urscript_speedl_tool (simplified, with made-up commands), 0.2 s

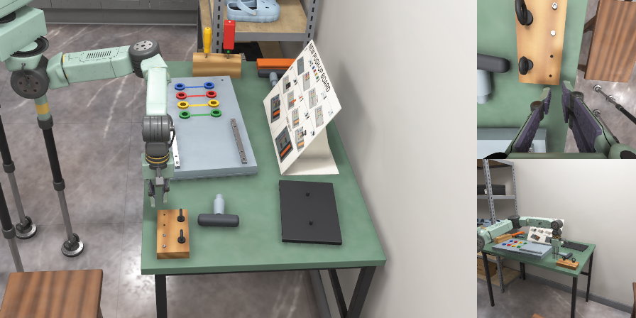R -157 1119 1151, 0 100 1, -98 0 -17, 19. Base. Camera 1197, 4 64 77, 100 -6 0

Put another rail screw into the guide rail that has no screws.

speedl(in_tool([0.234, -0.010, 0.013, 0.00, 0.00, 0.00]), a=5)
rq_move(214)
set_base([0.000, 0.000, 0.00])
